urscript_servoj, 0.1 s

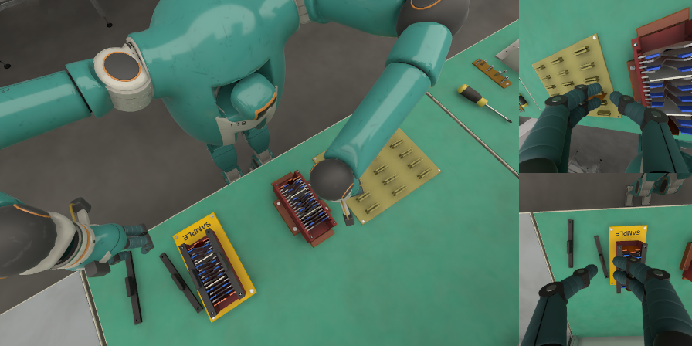R joints 80 104 -53 117 112 -98 -54, 341 -389 236, 0 0 -100, 0 100 0, 21, tips 0 -20 145, 12 18 147, -12 18 147. L joints 119 32 -106 89 -74 86 -38, 459 84 121, 5 40 -92, -35 -85 -39, 12, tips 0 15 145, 12 -14 147, -12 -14 146. Torso joints 481. Base. Camera 501 -175 713, -32 17 -93, 53 85 -3
servoj([1.3916, 1.8149, -0.9188, 2.0352, 1.9575, -1.7033, -0.9356]) # right
rq_move(212) # right
set_thumb([0.000, -0.020, 0.145]) # right
set_index([0.012, 0.018, 0.147]) # right
set_middle([-0.012, 0.018, 0.147]) # right
servoj([2.0829, 0.5540, -1.8443, 1.5519, -1.2892, 1.5072, -0.6566]) # left
rq_move(232) # left
set_thumb([0.000, 0.015, 0.145]) # left
set_index([0.012, -0.014, 0.147]) # left
set_middle([-0.012, -0.014, 0.146]) # left
set_torso([0.481])
set_base([0.000, 0.000, 0.0000])

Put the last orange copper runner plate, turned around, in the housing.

servoj([1.3901, 1.8115, -0.9207, 2.0342, 1.9550, -1.7036, -0.9347]) # right
rq_move(211) # right
set_index([0.012, 0.019, 0.146]) # right
set_middle([-0.012, 0.019, 0.146]) # right
servoj([2.1046, 0.6883, -1.8837, 1.6786, -1.2465, 1.3957, -0.2187]) # left
set_thumb([0.000, 0.014, 0.145]) # left
set_middle([-0.012, -0.013, 0.146]) # left
